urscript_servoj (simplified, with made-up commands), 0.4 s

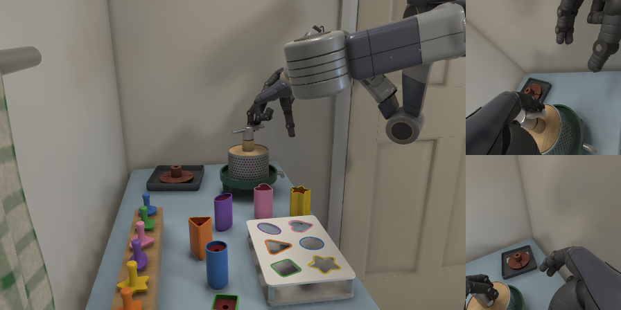R joints 72 16 -48 126 38 -85 39, 455 -243 238, 32 59 -74, 88 -48 -1, 70, tips 15 5 125, 24 89 126, 7 89 125, -10 40 65, -21 39 60. L joints 5 77 -90 93 43 -74 66, 461 -110 180, 0 0 -100, -90 44 0, 94, tips 15 7 125, 24 -102 125, 7 -103 125, -10 -40 66, -21 -39 59. Torso joints 608. Base. Camera 403 869 444, 16 -93 -32, -99 -16 -2
right: servoj([1.2566, 0.2790, -0.8410, 2.1924, 0.6580, -1.4800, 0.6722])
right: rq_move(70)
right: set_thumb([0.015, 0.005, 0.125])
right: set_index([0.024, 0.089, 0.126])
right: set_middle([0.007, 0.089, 0.125])
right: set_ring([-0.010, 0.040, 0.065])
right: set_little([-0.021, 0.039, 0.060])
left: servoj([0.0865, 1.3444, -1.5742, 1.6171, 0.7551, -1.2842, 1.1583])
left: rq_move(5)
left: set_thumb([0.015, 0.007, 0.125])
left: set_index([0.024, -0.102, 0.125])
left: set_middle([0.007, -0.103, 0.125])
left: set_ring([-0.010, -0.040, 0.066])
left: set_little([-0.021, -0.039, 0.059])
set_torso([0.608])
set_base([0.000, 0.000, 0.0000])

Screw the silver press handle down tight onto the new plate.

right: servoj([1.2537, 0.2831, -0.8409, 2.1904, 0.6580, -1.4795, 0.6758])
right: rq_move(69)
right: set_middle([0.007, 0.090, 0.125])
left: servoj([0.2664, 1.3402, -1.6094, 1.7670, 0.7590, -1.2720, 1.1339])
left: rq_move(9)
left: set_thumb([0.015, 0.008, 0.125])
left: set_index([0.025, -0.101, 0.125])
left: set_middle([0.006, -0.100, 0.126])
left: set_ring([-0.010, -0.040, 0.065])
left: set_little([-0.021, -0.040, 0.059])
set_base([0.000, 0.000, -0.0001])
